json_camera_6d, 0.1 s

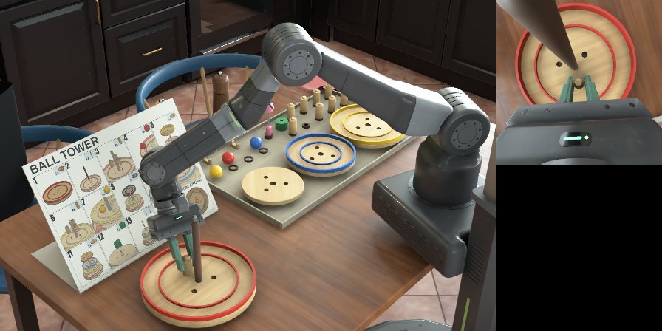R -134 213 1685, 25 96 16, -85 29 -44, 21. Base. Camera 1152, -1 -84 -55
{"arm": {"position": [-0.134, 0.213, 1.685], "rotation": [0.464, 0.027, -0.886, -0.851, 0.291, -0.437], "gripper": 0.021}, "base": [0.000, 0.000, 0.000]}

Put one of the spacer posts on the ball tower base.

{"arm": {"position": [-0.134, 0.213, 1.686], "rotation": [0.464, 0.029, -0.885, -0.851, 0.292, -0.436], "gripper": 0.036}, "base": [0.000, 0.000, 0.000]}
